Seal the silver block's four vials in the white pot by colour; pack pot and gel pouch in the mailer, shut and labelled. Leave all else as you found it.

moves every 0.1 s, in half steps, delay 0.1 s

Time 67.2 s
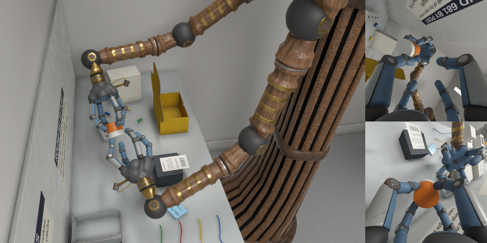C540 R442720498535571438428478435058t500462678i539500678m500539678r461500678e514658582 L459714470454466582417484447079t500550679i550500679m500451679r450500679e576694454

hold
R505486502480478515500
R506474500459454532500
R504470500452450542500 L503498503
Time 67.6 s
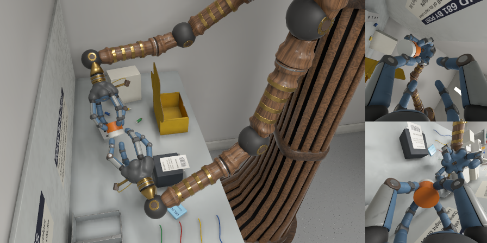C540 R443719498536568436434470431058t500462678i539499678m500539678r461500678e514658583 L459714470454466582417484447079t500550679i550500679m500451679r450500679e577694454

R506468498450452545500
R508470499450454545500
R507470497448458546500
R507470497447460549500
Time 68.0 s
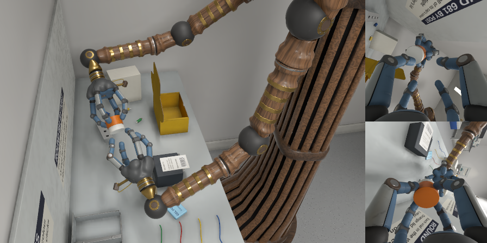C540 R443713497541555427478429434058t500462678i539499678m500539678r461500678e513657582 L459714470454466582417484447079t500550679i550500679m500451679r450500679e577694454

R507470497447462550500
R506468498447466550500
R506470500449472548500
R506482500467484529500
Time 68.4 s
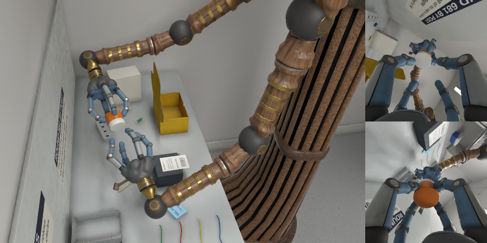C540 R444706495545540420524408468058t500462678i539499678m500539678r461500678e511655580 L459714470454466582417484447079t500550679i550500679m500451679r450500679e577694454

hold
R505496502
hold
R503498503501500502500
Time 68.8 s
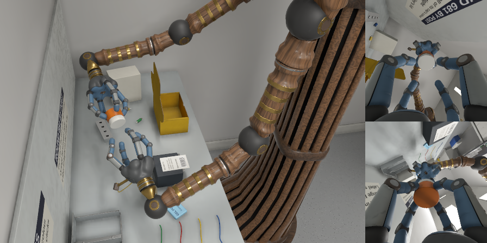C540 R445703495546534418538409484058t500462678i539499678m500539678r461500678e511655580 L459714470454466582417484447079t500550679i550500679m500451679r450500679e577694454

hold
hold
L488486527
L473476550
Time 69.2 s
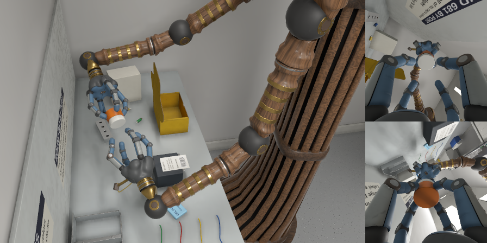C540 R444704495546534418539409483058t500462678i539499678m500539678r461500678e511655580 L459714470454466582417484447079t500550679i550500679m500451679r450500679e577694454

L471474556
L474478552
L479480543
L484484535
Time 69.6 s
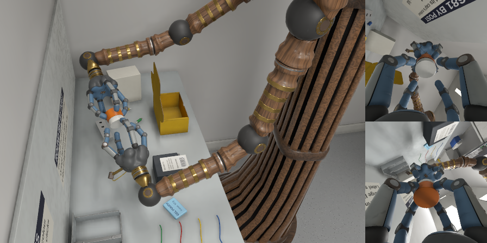C540 R444704495546534418538409483058t500462678i539499678m500539678r461500678e511655580 L452709481455466582417484447079t500550679i550500679m500451679r450500679e576694456

L493490518500498500500
hold
hold
hold
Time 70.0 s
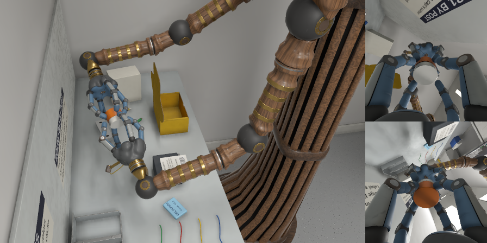C540 R444704495546534418538409483058t500462678i539499678m500539678r461500678e511655580 L450707485454466582417484447079t500550679i550500679m500451679r450500679e576694456

hold
Lt500496500i495500500m500504500r506500500
hold
Lt500496500i495500500m500504500r506500500
Lt500496500i495500500m500504500r506500500
